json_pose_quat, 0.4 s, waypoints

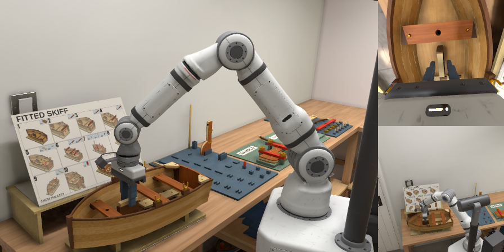R 561 211 132, 1 1 -100, 91 -42 0, 29. Camera 46 1097 698, 33 -89 -30, -93 -36 4
{"arm": {"position": [0.561, 0.211, 0.132], "rotation": [0.001, -0.841, -0.540, -0.004], "gripper": 0.029}}

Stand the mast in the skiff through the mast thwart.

{"arm": {"position": [0.558, 0.195, 0.159], "rotation": [-0.002, -0.829, -0.559, 0.001]}}
